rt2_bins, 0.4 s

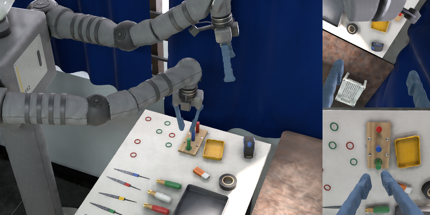R 605 122 126, -1 0 -100, 100 6 -1, 20. L 731 176 382, 20 -3 -98, -19 98 -7, 124. Camera 951 -1208 1458, -23 70 -67, 96 29 -2

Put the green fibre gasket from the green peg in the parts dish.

0 130 130 117 128 129 104 214 128 128 128 128 128 128 0
